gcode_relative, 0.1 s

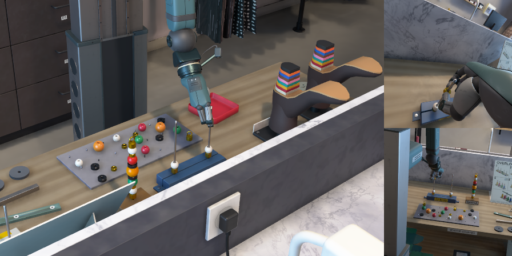R 632 -24 135, 15 28 -95, 88 -47 0, 4, tips 18 33 106, 19 59 108, 6 45 64. Base. Camera 1838 -828 1048, -72 44 -54, 50 86 4

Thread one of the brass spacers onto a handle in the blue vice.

G91 G1 X0.1 Y0.4 Z-13.3 A0.3 B-0.1 C-0.3 S0.3
M100 (middle) 0.0 -0.3 -1.1
